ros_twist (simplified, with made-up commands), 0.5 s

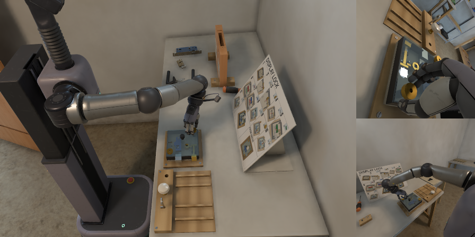R 493 -5 862, 0 1 -100, -47 -88 -1, 30, tips 12 18 104, 20 61 105, 5 61 105, -8 34 55. Base. Camera 525 -853 1778, -8 71 -70, 100 2 -9

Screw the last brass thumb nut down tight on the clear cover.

twist: {linear: {x: 0.001, y: -0.001, z: 0.001}, angular: {x: -0.01, y: -0.02, z: 1.97}}
gripper: {position: 0.030}
thumb: {thumb_x: 0.000, thumb_y: 0.000, thumb_z: 0.000}
index: {index_x: 0.000, index_y: 0.000, index_z: 0.000}
middle: {middle_x: 0.000, middle_y: 0.000, middle_z: 0.000}
ring: {ring_x: 0.000, ring_y: 0.000, ring_z: 0.000}
cmd_vel: {linear: {x: 0.000, y: 0.000}, angular: {z: 0.000}}
